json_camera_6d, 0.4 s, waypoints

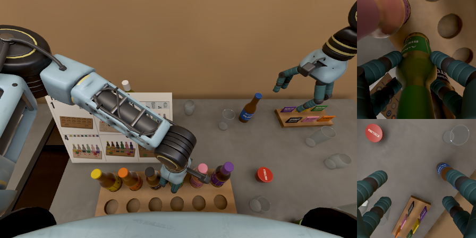R 331 -67 451, -10 58 81, -49 -74 46, 66, tips 18 -41 131, 19 41 131, -19 41 131, -19 -41 131. L -7 176 495, 0 54 84, -47 74 -48, 29, tips 19 22 130, 19 -23 131, -19 -25 131, -19 24 131. Base. Head 0 57. Camera 1468, 0 -54 -84
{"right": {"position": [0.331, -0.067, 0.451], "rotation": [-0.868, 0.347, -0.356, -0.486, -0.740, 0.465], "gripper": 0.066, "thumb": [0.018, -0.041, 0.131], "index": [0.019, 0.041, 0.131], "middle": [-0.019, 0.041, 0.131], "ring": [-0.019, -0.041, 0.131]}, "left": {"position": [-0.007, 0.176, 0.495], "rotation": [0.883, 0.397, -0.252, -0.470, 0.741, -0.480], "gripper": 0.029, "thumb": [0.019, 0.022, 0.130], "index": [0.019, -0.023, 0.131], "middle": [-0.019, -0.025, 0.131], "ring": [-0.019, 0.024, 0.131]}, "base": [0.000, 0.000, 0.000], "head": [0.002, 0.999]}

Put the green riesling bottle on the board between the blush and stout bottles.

{"right": {"position": [0.331, -0.067, 0.451], "rotation": [-0.868, 0.347, -0.355, -0.486, -0.740, 0.465], "gripper": 0.066, "thumb": [0.018, -0.041, 0.131], "index": [0.019, 0.041, 0.131], "middle": [-0.019, 0.041, 0.131], "ring": [-0.019, -0.041, 0.131]}, "left": {"position": [-0.006, 0.178, 0.498], "rotation": [0.883, 0.396, -0.252, -0.469, 0.742, -0.479], "gripper": 0.015, "thumb": [0.019, 0.019, 0.130], "index": [0.019, -0.017, 0.130], "middle": [-0.019, -0.019, 0.130], "ring": [-0.019, 0.018, 0.130]}, "base": [0.000, 0.000, 0.000], "head": [0.003, 0.999]}
